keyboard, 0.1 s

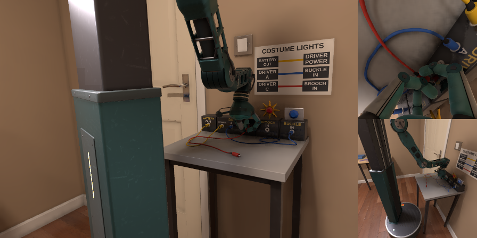R 272 253 997, 25 91 32, 56 -40 73, 20, tips 0 29 104, 11 7 133, -12 7 133. Base. Camera 273, -1 18 98, 100 5 0

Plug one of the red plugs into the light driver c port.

> a1 f1 s2 x15
